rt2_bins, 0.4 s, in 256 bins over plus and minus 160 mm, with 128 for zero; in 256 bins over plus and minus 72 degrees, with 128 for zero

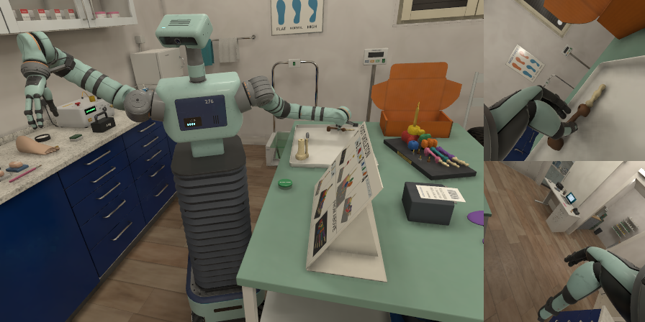R 390 -401 396, 0 0 -100, 100 0 0, 81, tips 13 -10 103, 18 89 104, 3 90 105. L -238 705 28, -44 7 -89, 83 -36 -44, 17, tips 13 -25 104, 17 -54 105, 3 -54 105. Base. Camera 1216 57 600, -90 7 -44, 11 99 -8

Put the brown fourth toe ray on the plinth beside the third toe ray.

0 128 128 128 128 128 128 0 128 128 128 128 128 128 128 128 128 126 128 123 128 128 128 203 128 128 128 128 128 128 128 128 128 128 128 128
